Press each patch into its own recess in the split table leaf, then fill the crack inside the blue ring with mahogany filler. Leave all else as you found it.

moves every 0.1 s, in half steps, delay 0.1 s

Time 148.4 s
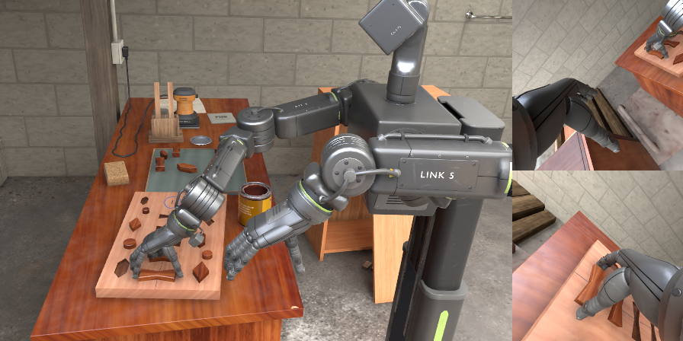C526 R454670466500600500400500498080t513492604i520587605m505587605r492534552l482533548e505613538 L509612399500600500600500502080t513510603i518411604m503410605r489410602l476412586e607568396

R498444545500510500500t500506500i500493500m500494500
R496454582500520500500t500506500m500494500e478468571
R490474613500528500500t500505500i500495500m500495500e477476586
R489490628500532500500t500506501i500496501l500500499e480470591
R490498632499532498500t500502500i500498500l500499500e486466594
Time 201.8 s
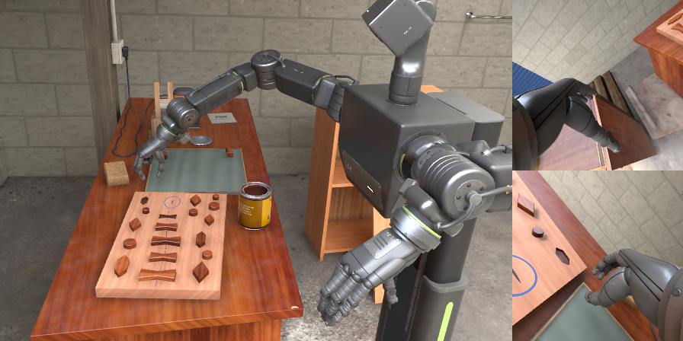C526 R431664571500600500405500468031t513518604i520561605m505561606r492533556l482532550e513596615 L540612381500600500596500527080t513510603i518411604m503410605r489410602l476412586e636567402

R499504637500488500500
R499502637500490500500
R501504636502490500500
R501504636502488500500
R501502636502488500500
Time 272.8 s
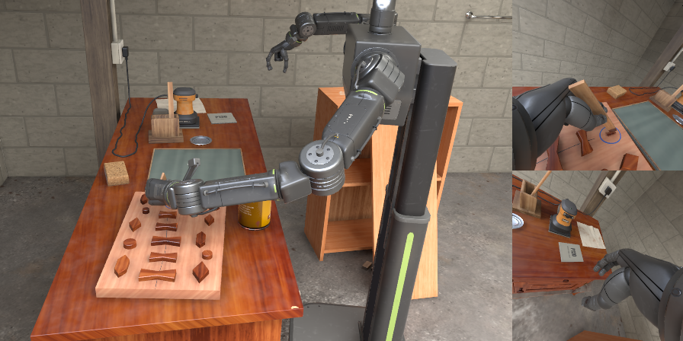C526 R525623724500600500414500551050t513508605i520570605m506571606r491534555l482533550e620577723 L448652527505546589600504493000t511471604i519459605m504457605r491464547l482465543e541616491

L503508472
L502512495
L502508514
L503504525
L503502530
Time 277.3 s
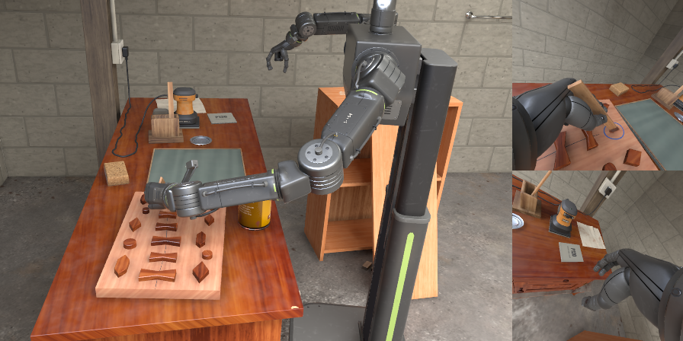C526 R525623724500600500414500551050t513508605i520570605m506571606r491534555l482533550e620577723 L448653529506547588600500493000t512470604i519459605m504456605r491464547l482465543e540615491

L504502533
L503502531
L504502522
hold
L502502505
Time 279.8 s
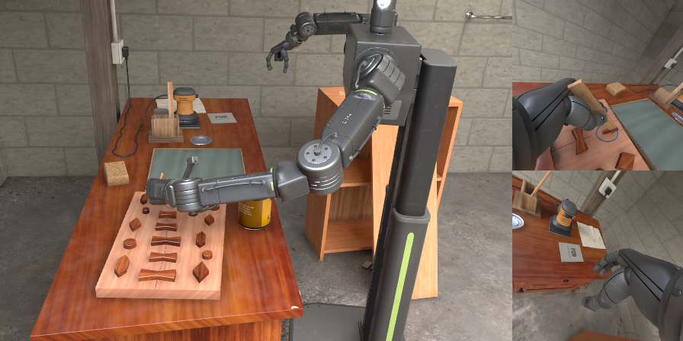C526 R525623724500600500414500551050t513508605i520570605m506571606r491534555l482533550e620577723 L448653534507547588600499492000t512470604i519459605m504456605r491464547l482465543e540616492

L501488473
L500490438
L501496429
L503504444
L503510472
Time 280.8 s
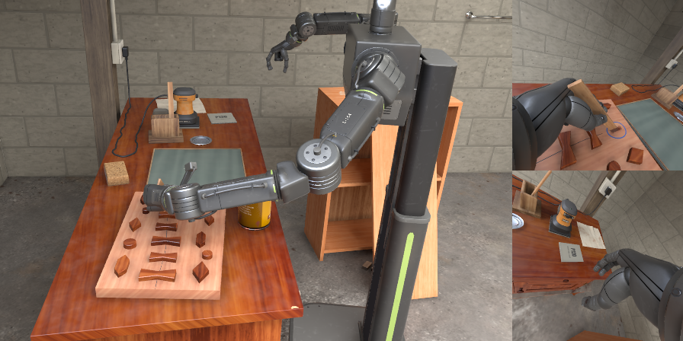C526 R525623724500600500414500551050t513508605i520570605m506571606r491534555l482533550e620577723 L448653526507547588600500492000t512470604i519459605m504456605r491464547l482465543e539615492

L502502532
L502502532
L502502534t501483493m501506497
L503502531
L504502522
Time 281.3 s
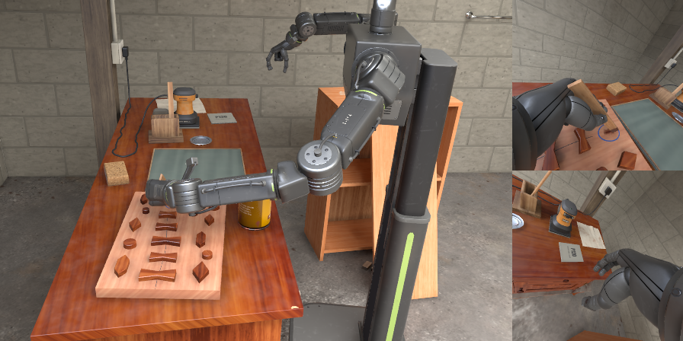C526 R525623724500600500414500551050t513508605i520570605m506571606r491534555l482533550e620577723 L448653533507547588600499492000t512470604i520459605m506456605r491464547l482465543e540616492

Lm499505498
hold
hold
hold
L501494502499496498500
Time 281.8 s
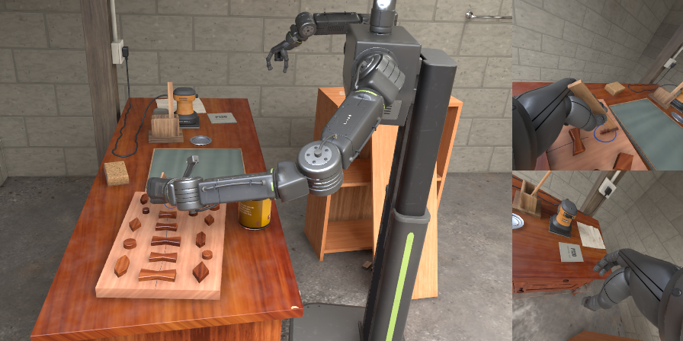C526 R525623724500600500414500551050t513508605i520570605m506571606r491534555l482533550e620577723 L448653535507547588600499492000t512470604i520459605m506456605r491464547l482465543e540617492

L502490499498496496500
L501488469497496497500e503482488
L502490437e498482492
L502496428t503483494i499505498m499507497e497488497
L503502444e495498503
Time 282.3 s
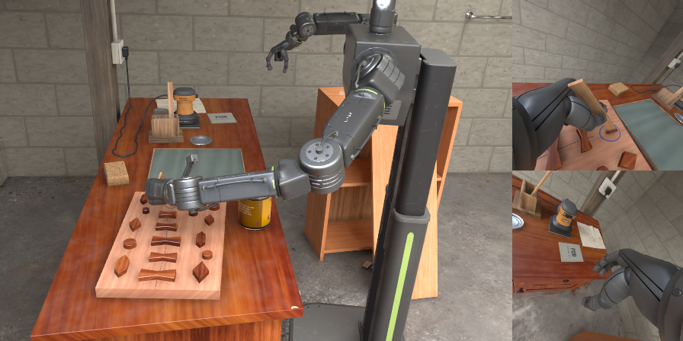C526 R525623724500600500414500551050t513508605i520570605m506571606r491534555l482533550e620577723 L448652527506548588600498494000t511470604i520459605m506455606r491464547l482465543e541614490

L503508472e494504505
L502510495e496506506
L501508513e497504503
L503506525500500500500
L503504531
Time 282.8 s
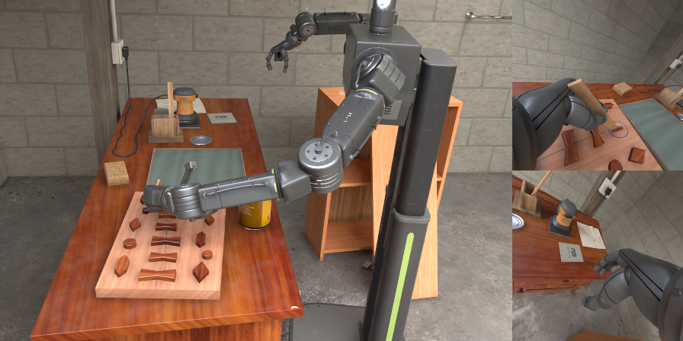C526 R525623724500600500414500551050t513508605i520570605m506571606r491534555l482533550e620577723 L448653525506547588600498494000t512470604i520459605m505456606r491464547l482465543e540614491

L502502534
L502502534
L502502534
L504502533m499507496
L503502531
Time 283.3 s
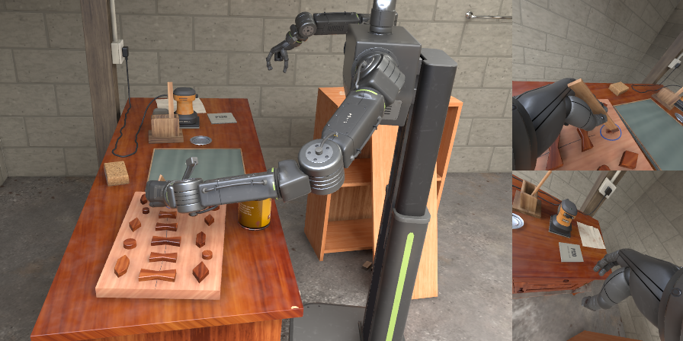C526 R525623724500600500414500551050t513508605i520570605m506571606r491534555l482533550e620577723 L448653532506547588600498494000t512470604i520459605m505456606r491464547l482465543e541615491

L503496525
L501490513
L501490473
L500492438
L502496428
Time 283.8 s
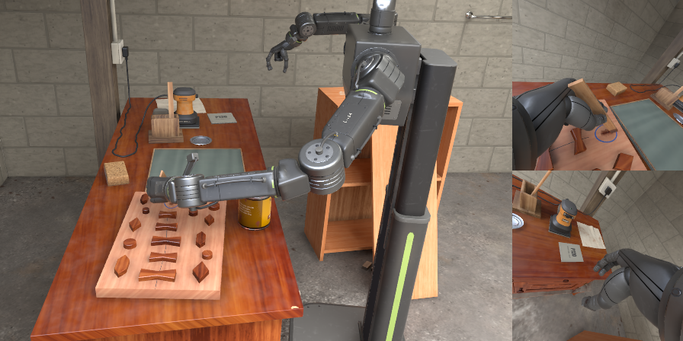C526 R525623724500600500414500551050t513508605i520570605m506571606r491534555l482533550e620577723 L448652532506548588600498494000t512470604i520459605m505456605r491464547l482465543e541615491

L503502444
L503508472
L500510496
L500508515
L503504525
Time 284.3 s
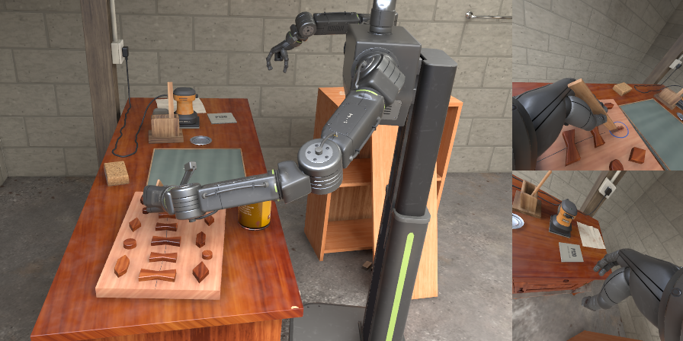C526 R525623723500600500414500551050t513508605i520570605m506571606r491534555l482533550e620577723 L448653524506547588600498494000t512470604i520459605m505456605r491464547l482465543e540615491

L503504531
L503502531e503498497
L502502534e501496497
L502502534
L502502534
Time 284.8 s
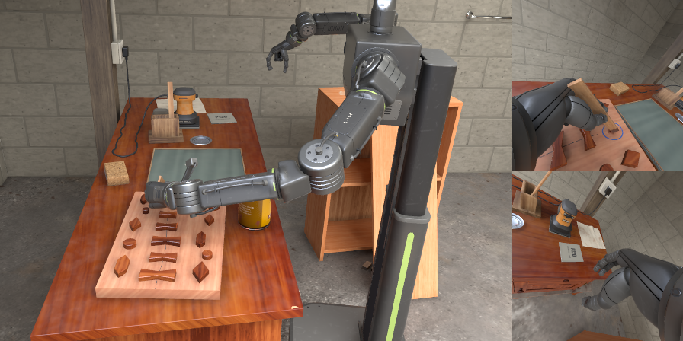C526 R525623724500600500414500551050t513508605i520570605m506571606r491534555l482533550e620577723 L448653530506547588600498494000t512470604i520458605m505456605r491464547l482465543e540615491

L503502531
L504502522
hold
hold
hold
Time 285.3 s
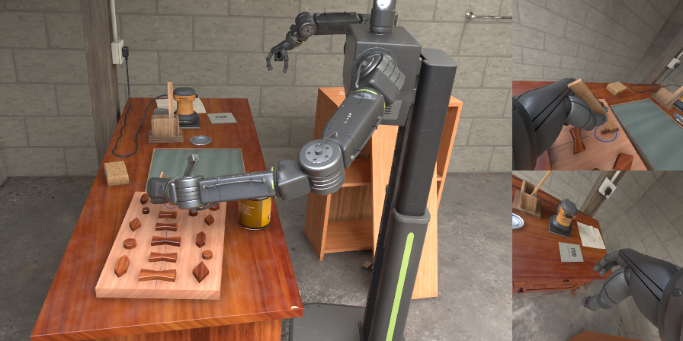C526 R525623724500600500414500551050t513508605i520570605m506571606r491534555l482533550e620577723 L448653535506547588600498494000t512470604i520458605m505456605r491464547l482465543e541615491

hold
L502496504499500503500t502483493i498506497m500508495
L500490500499502503500
L499488470
L499490436501502502500m499506497
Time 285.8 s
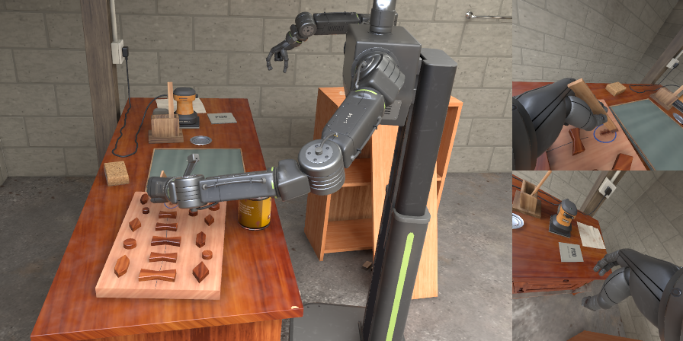C526 R525623724500600500414500551050t513508605i520570605m506571606r491534555l482533550e620577723 L448652535506547588600499493000t512470604i520459605m506456605r491464547l482465543e541615491

L501496429
L504502446
L504508474
L503512497
L502510514
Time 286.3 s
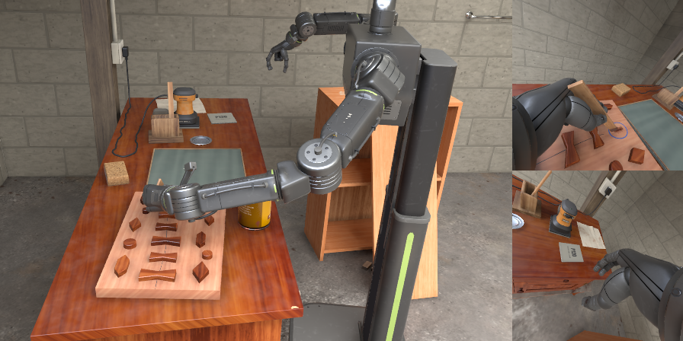C526 R525623723500600500414500551050t513508605i520570605m506571606r491534555l482533550e620577723 L448653524507547588600499493000t512470604i520459605m506456605r491464547l482465543e539615492

L502506523
L503502530t504483493i498505498
L503502531
L502502532
L503502531
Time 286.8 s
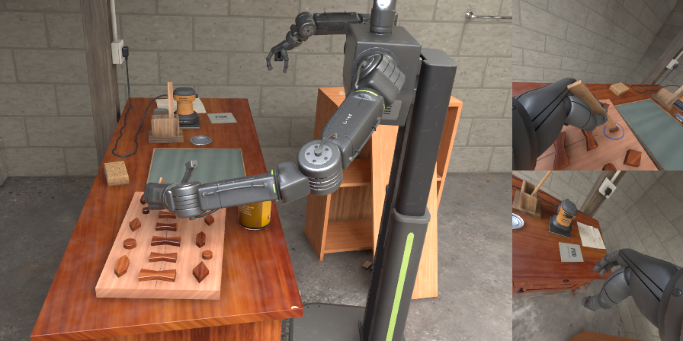C526 R525623724500600500414500551050t513508605i520570605m506571606r491534555l482533550e620577723 L448653529507547588600499493000t513470604i520459605m506456605r491464547l482465543e540616492

L502500532
L503500531
L502494523e500492496
L502488510
L500486471
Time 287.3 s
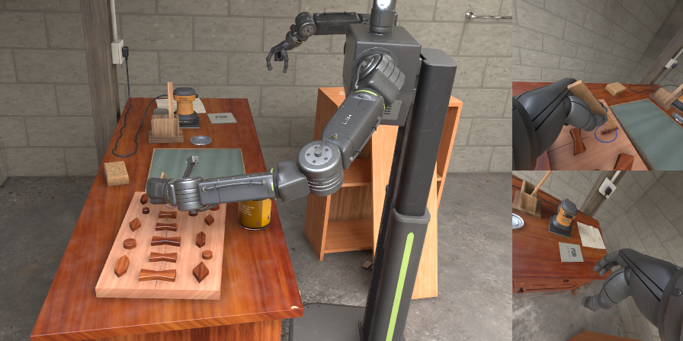C526 R525623724500600500414500551050t513508605i520570605m506571606r491534555l482533550e620577723 L448653535507547588600499493000t513470604i520459605m506456605r491464547l482465543e540616491

L500488438
L502496428
L504504446
L504510474
L501512497i499505498m498507496
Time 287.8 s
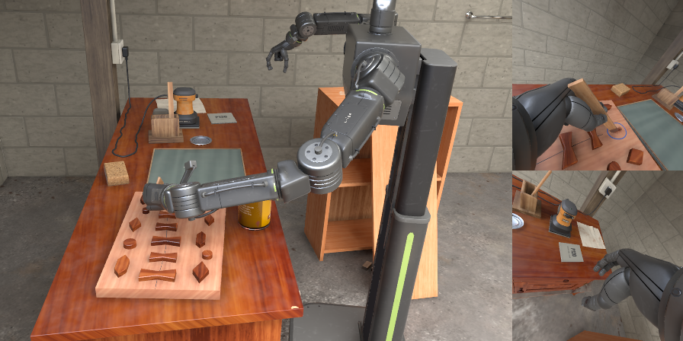C526 R525623723500600500414500551050t513508605i520570605m506571606r491534555l482533550e620577723 L448652524507547588600499493000t512470604i520459605m506456605r491464547l482465543e540615491

L501508513
L502504523
L503502530
L503502531i498505498m500508496
L503502531
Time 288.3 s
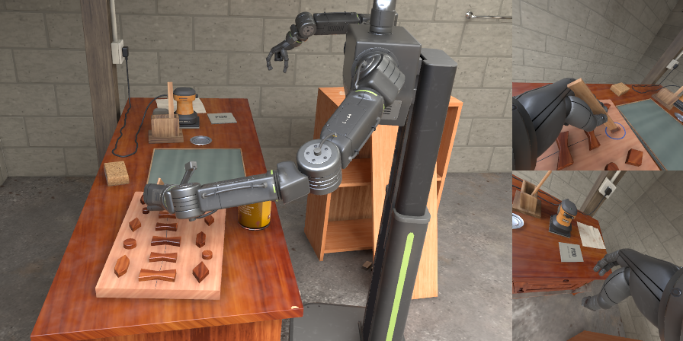C526 R525623724500600500414500551050t513508605i520570605m506571606r491534555l482533550e620577723 L448653527507547588600499493000t513470604i520459605m504456605r491464547l482465543e540616492

L503502531
L502502532
L503500531
L502500523
hold
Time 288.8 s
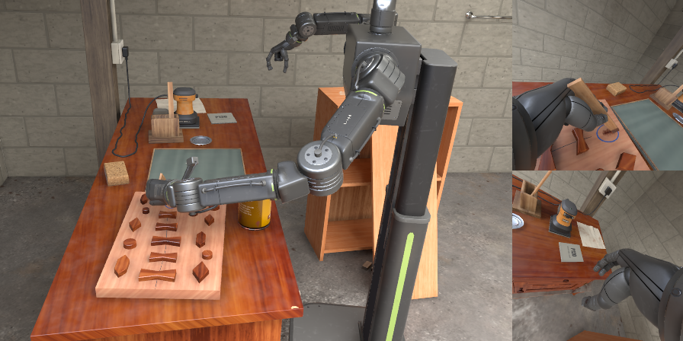C526 R525623724500600500414500551050t513508605i520570605m506571606r491534555l482533550e620577723 L448653534507547588600499493000t513470604i520459605m505457605r491464547l482465543e540616492

L502502504
Lt501483494m500507496
hold
L503500501
L503494503499500503500m499506497
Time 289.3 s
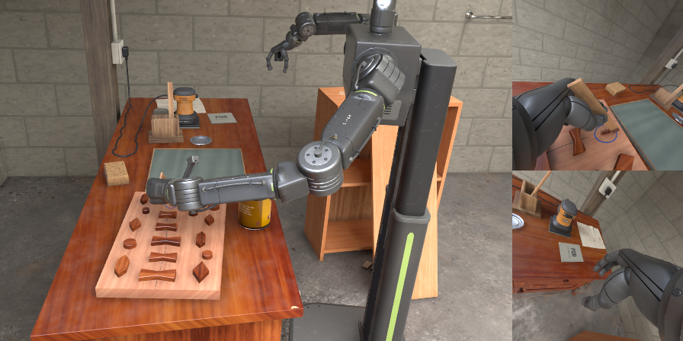C526 R525623724500600500414500551050t513508605i520570605m506571606r491534555l482533550e620577723 L448653535507546588600499493000t513470604i520459605m506457605r491464547l482465543e540617492

L504488498498502505500
L505488467e503488492
L506490436e499486494
L504496428501500502500
L504502446
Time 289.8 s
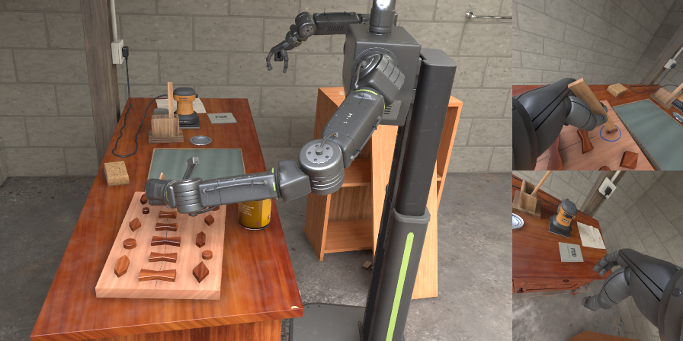C526 R525623724500600500414500551050t513508605i520570605m506571606r491534555l482533550e620577723 L448652528506547588600501492000t512470604i520459605m505457605r491464547l482465543e541615491

L503508472
L503512497
L501508513
L502504523
L503502530
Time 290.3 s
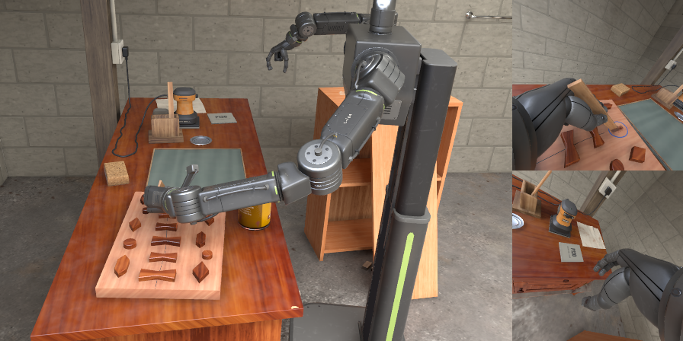C526 R525623724500600500414500551050t513508605i520570605m506571606r491534555l482533550e620577723 L449653525506547588600502492000t513470604i520459605m505457605r491464547l482465543e540616492

L503502531
L502502532
L503502531
L502502534
L503500531
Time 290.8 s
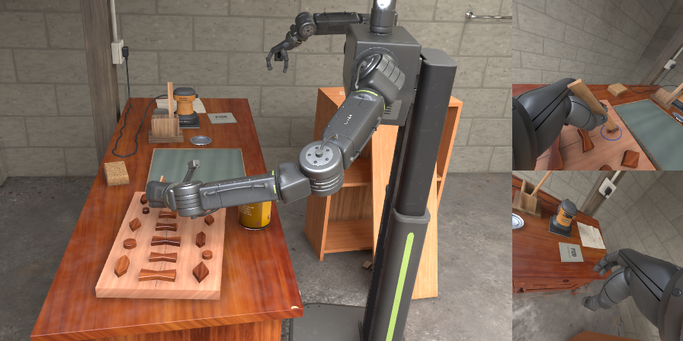C526 R525623724500600500414500551050t513508605i520570605m506571606r491534555l482533550e620577723 L449653531506547588600502492000t513470604i520459605m505457605r491464547l482465543e541616492

L503494525
L503490512
L503488472
L502490437
L502496428
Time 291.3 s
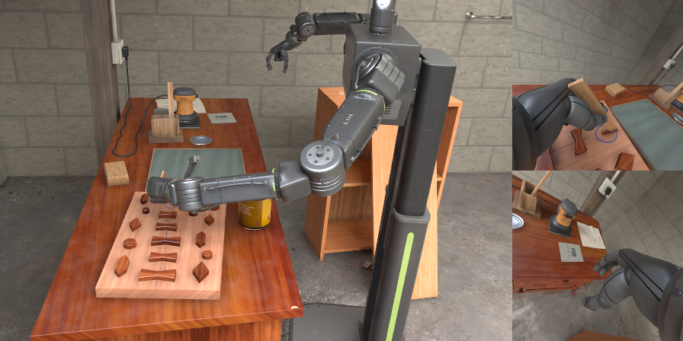C526 R525623724500600500414500551050t513508605i520570605m506571606r491534555l482533550e620577723 L449652532506547588600502492000t512470604i520459605m505457605r491464547l482465543e541616491

L502504446
L503510472
L502510495
L501506513e500498500
L503504525
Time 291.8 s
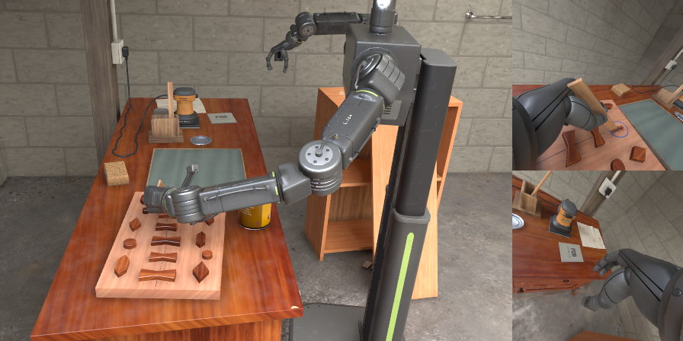C526 R525623724500600500414500551050t513508605i520570605m506571606r491534555l482533550e620577723 L449653524506547588600502492000t513470604i520459605m505456605r491464547l482465543e540616492

L503502530
L503502531
L502502532
L502502534
L502502534
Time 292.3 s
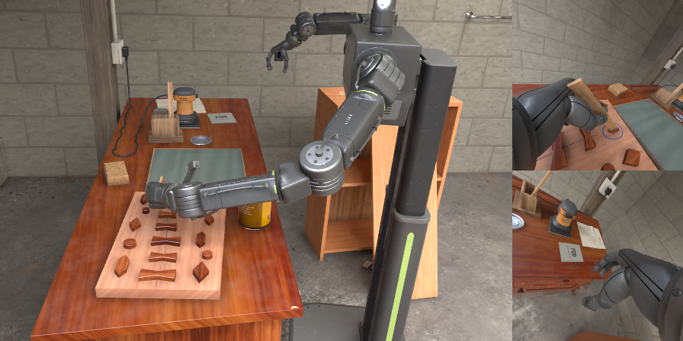C526 R525623724500600500414500551050t513508605i520570605m506571606r491534555l482533550e620577723 L449653530506547588600502492000t513470604i520458605m506456605r491464547l482465543e541616491

L503502531
L503502521
L503502512
hold
hold
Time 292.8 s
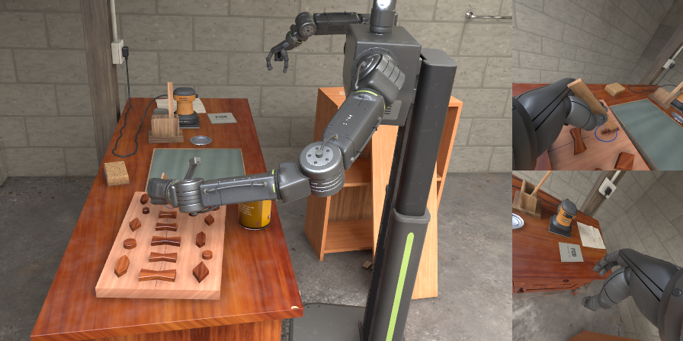C526 R525623724500600500414500551050t513508605i520570605m506571606r491534555l482533550e620577723 L449653534506547588600502492000t513470604i520458605m506456605r491464547l482465543e541617492

hold
L502492504498500501500
L500486500496502502500
L499484470
L499490436
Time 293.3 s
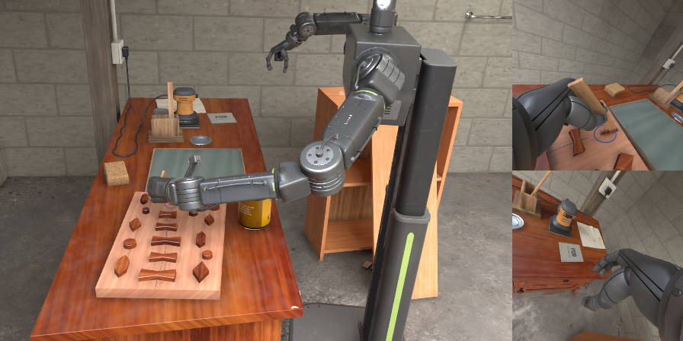C526 R525623724500600500414500551050t513508605i520570605m506571606r491534555l482533550e620577723 L449652535506548588600502492000t513470604i520458605m506456605r491464547l482465543e541616491

L501496429
L502504446
L502508475
L503512497
L503508512
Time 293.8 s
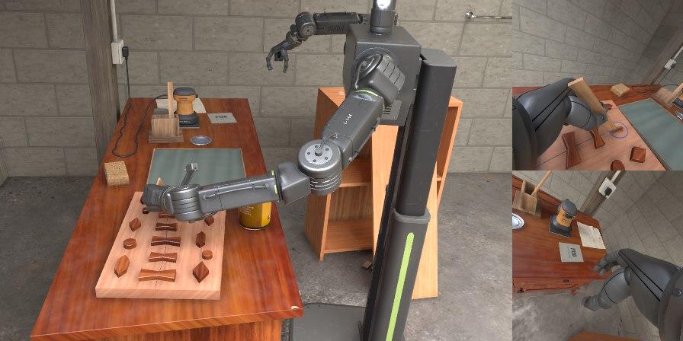C526 R525623723500600500414500551050t513508605i520570605m506571606r491534555l482533550e620577723 L448653524506548588600502491000t513470604i520458605m506456605r491464547l482465543e540616492

L504504522
L503502530e501498497
L502502532
L502502532
L502502532
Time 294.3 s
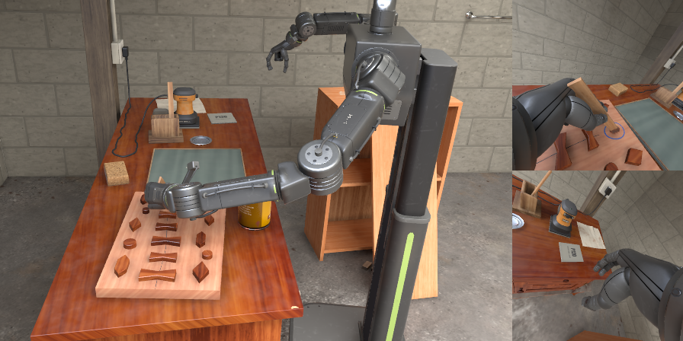C526 R525623724500600500414500551050t513508605i520570605m506571606r491534555l482533550e620577723 L448653528507548588600502491000t513470604i520458605m506456605r491464547l482465543e540616492

L502502534
L503500531
L503494525
L502488510
L503488472
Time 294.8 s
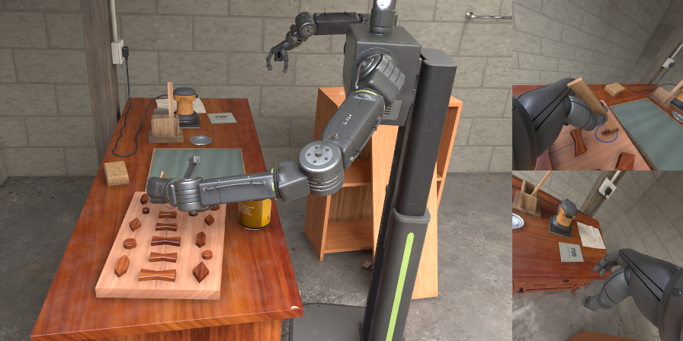C526 R525623724500600500414500551050t513508605i520570605m506571606r491534555l482533550e620577723 L448653535507548588600502491000t513470604i520458605m506456605r491464547l482465543e540616492

L502490437
L502498428
L502504446
L502510475
L501510497
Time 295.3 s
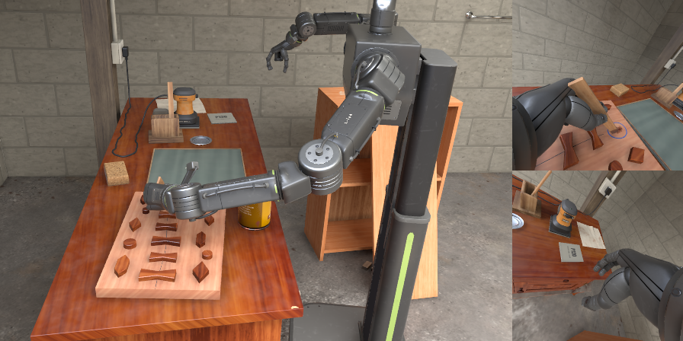C526 R525623723500600500414500551050t513508605i520570605m506571606r491534555l482533550e620577723 L448652524507548588600502491000t513470604i520458605m506456605r491464547l482465543e540615491

L501508513
L504504522
L504502529
L503502531
L502502532e501496497
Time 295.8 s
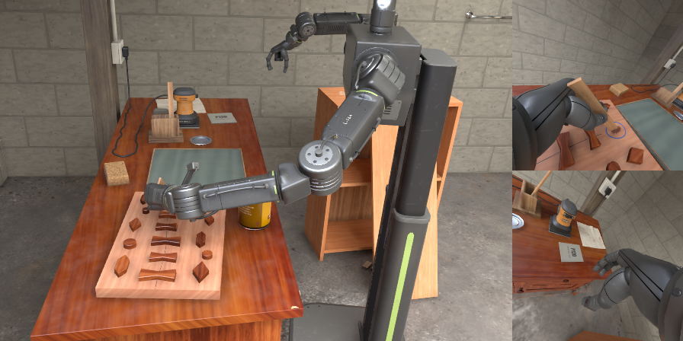C526 R525623724500600500414500551050t513508605i520570605m506571606r491534555l482533550e620577723 L449653528506548588600503491000t513470604i520458605m506456605r491464547l482465543e540616492

L502502532
L502502532
L503502531
L504502522
hold
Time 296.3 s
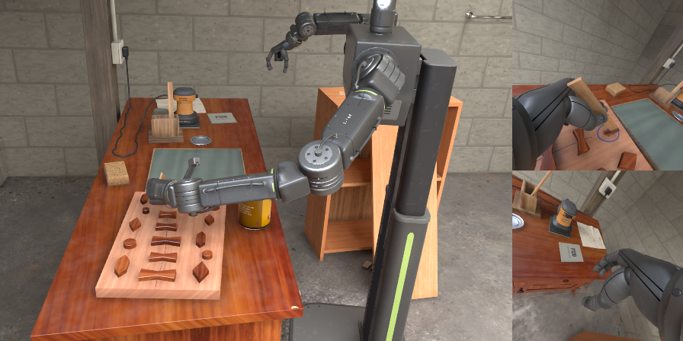C526 R525623724500600500414500551050t513508605i520570605m506571606r491534555l482533550e620577723 L448653534507548588600502491000t513470604i520458605m506456605r491464547l482465543e540616492

hold
hold
L503502501
hold
L502496504
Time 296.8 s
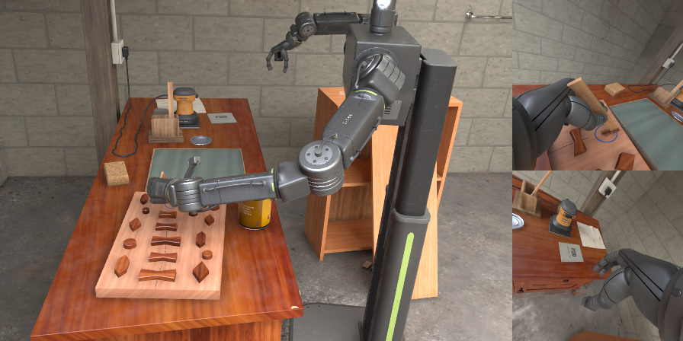C526 R525623724500600500414500551050t513508605i520570605m506571606r491534555l482533550e620577723 L449653534506547588600502491000t513470604i520458605m506456605r491464547l482465543e540616491

L503492501501502502500
L502490471
L502492437
L501498429
L501502445501500502500
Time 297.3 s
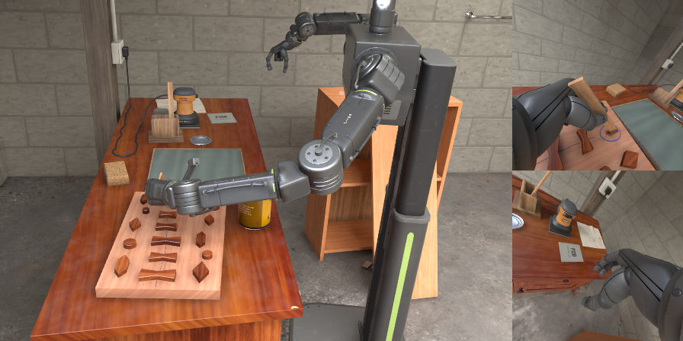C526 R525623724500600500414500551050t513508605i520570605m506571606r491534555l482533550e620577723 L448652529507547588599503491000t513470604i520458605m506456605r491464547l482465543e540616491

L501508473
L502510495
L502508514
L503504525
L503502531
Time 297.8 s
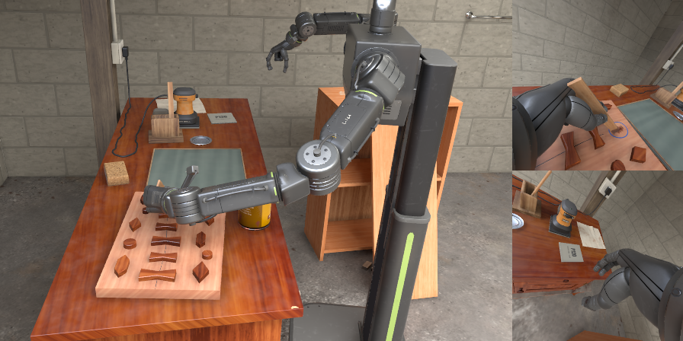C526 R525623724500600500414500551050t513508605i520570605m506571606r491534555l482533550e620577723 L448653525506547588599504491000t513470604i520458605m506456605r491464547l482465543e539617492

L503502531
L502502532
L502502534
L502502534
L503502531
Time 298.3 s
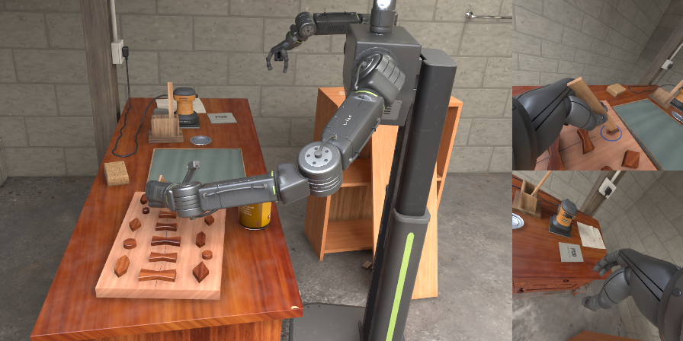C526 R525623724500600500414500551050t513508605i520570605m506571606r491534555l482533550e620577723 L448653532507547588599504491000t513470604i520458605m506456605r491464547l482465543e540617492

L503496525
L503490512
L502488475t500483493i498505498m499507496e498486492
L500492438
L502498428
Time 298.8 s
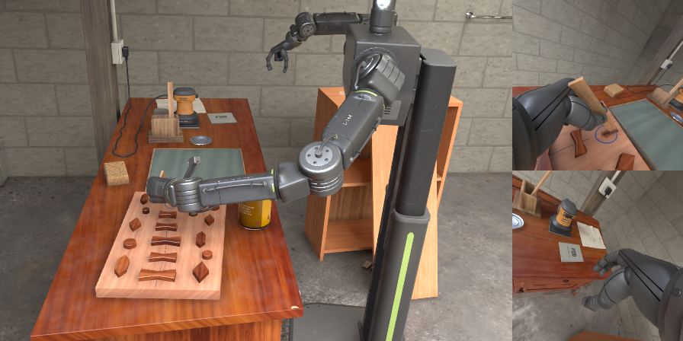C526 R525623724500600500414500551050t513508605i520570605m506571606r491534555l482533550e620577723 L448652532507547588599504490000t512470604i520458605m505456605r491464547l482465543e541617492

L503504444
L503508472
L500510496
L502508514
L503504525
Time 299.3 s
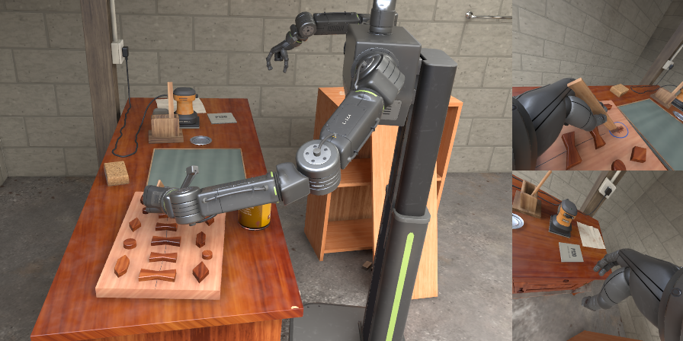C526 R525623724500600500414500551050t513508605i520570605m506571606r491534555l482533550e620577723 L448653524507547588599504491000t512470604i520458605m505456605r491464547l482465543e539616492

L503504531
L502502532
L502502532
L502502534
L502504534
